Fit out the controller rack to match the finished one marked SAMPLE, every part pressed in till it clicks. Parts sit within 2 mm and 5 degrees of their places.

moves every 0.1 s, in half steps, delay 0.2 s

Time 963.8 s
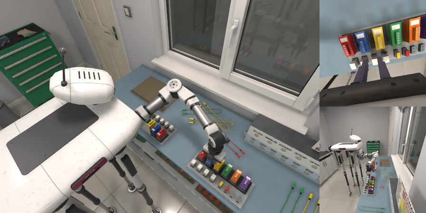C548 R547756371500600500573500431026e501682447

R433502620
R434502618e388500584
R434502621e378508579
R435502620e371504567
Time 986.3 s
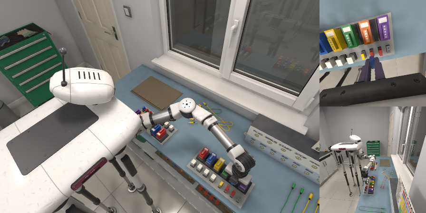C548 R574760330498600501573502432011e522692402

R527570467
R516550485
R509528498
R501514502
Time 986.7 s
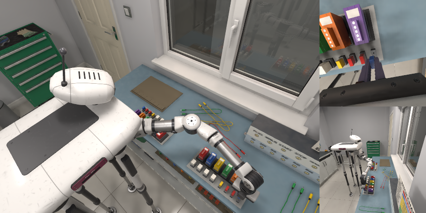C548 R580773321499600501573501432011e523702390

hold
hold
R501500502
hold
hold
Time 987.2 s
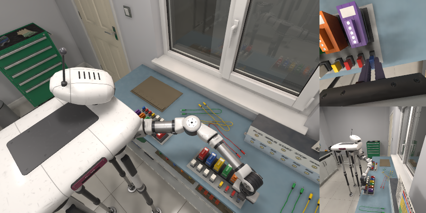C548 R581775322500600501573501431011e523703390

R500502500
R500506497
R500510497
R500512500
R500512500
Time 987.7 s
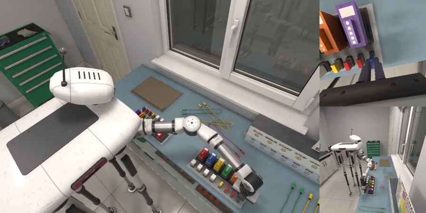C548 R581776321499600501573501431011e523703389

R500514500
R500518500
R500520500
R500520500
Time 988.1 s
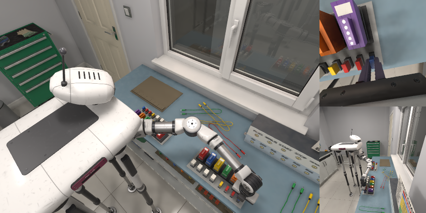C548 R581778321500600501573501431011e524704389

R500520500
hold
R501512502
R501506502
R500500500
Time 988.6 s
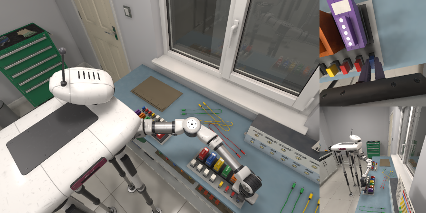C548 R581780321500600501573501431011e524705389

R500498500
R500496500
hold
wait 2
R500496500500500500515
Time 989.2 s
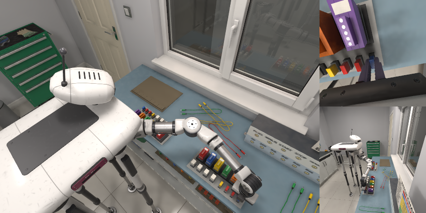C548 R581780321499600501573501431011e524705389

hold
hold
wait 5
R500496500
R500488500
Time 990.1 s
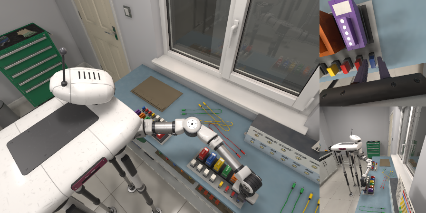C548 R581779321500600501573501431026e524705389

R500468500
R500450503
R502432509
R504420520
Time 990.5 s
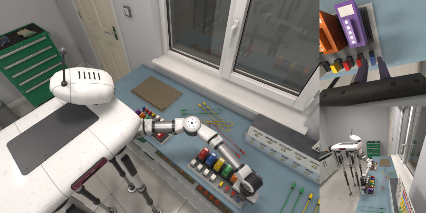C548 R581773321500600501573501431026e523702390

R507412541
R513412564
R519412583
R520418594
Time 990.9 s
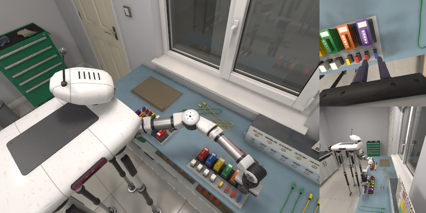C548 R582756329500600500573501431026e522692396

R518432594
R516450583
R513470560
R508486538
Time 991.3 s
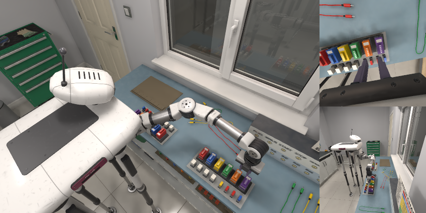C548 R586741348500600500573500431026e519685409

R504496520
hold
R501500502
hold
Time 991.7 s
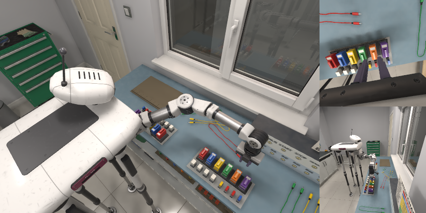C548 R587739353499600500573501431026e518684412

R500500500
hold
hold
hold
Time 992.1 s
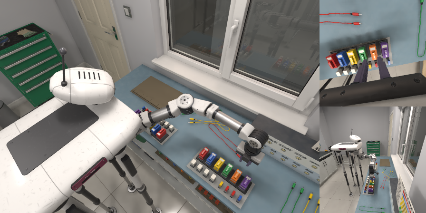C548 R587739353499600500573501431026e518684411

hold
hold
hold
hold
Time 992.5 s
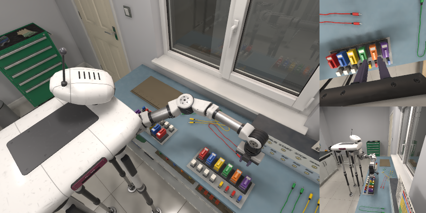C548 R587739353499600500573501431026e518684411

done
